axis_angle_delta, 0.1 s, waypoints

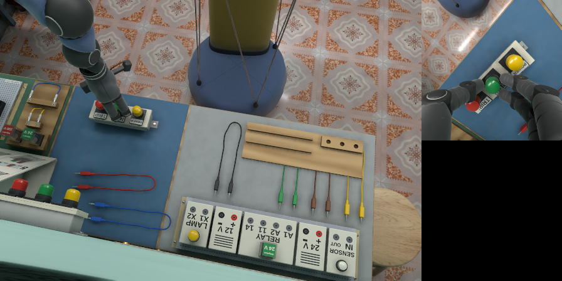R 609 -351 88, 0 0 -100, 83 55 0, 26, tips 0 -25 177, 15 23 178, -15 23 178. Base. Camera 1008 -26 949, -34 -5 -94, -9 100 -2

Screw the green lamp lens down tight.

position: 0.1 -0.1 0.2; rotation: -0.01 0.00 1.00 34.2; gripper: 2.7; thumb: 0.0 0.1 0.0; index: 0.0 0.1 0.0; middle: 0.0 0.0 0.0
base: 0.0 0.0 0.0
